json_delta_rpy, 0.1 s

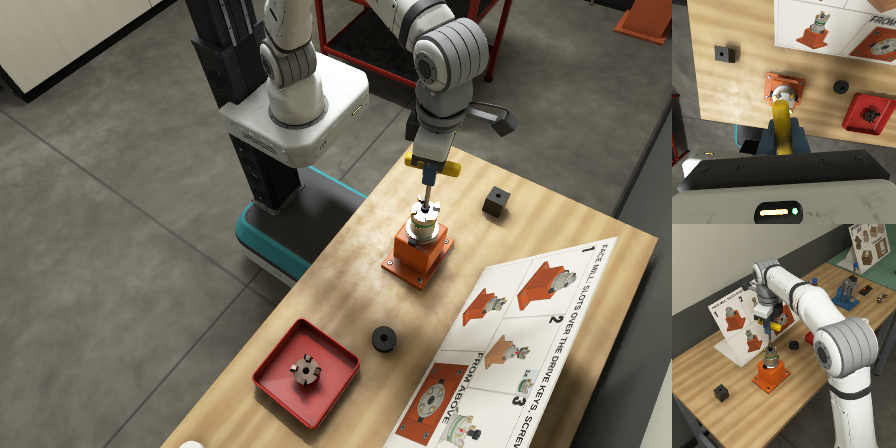R 556 -197 287, 0 0 -100, 26 -97 0, 17. Base. Camera 743 -632 864, -37 39 -84, 80 60 -8

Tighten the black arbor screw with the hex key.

{"arm": {"position": {"x": 0.7, "y": -0.8, "z": -0.5}, "rotation": {"roll": -0.3, "pitch": 0.0, "yaw": 12.1}, "grip": 0.00}}
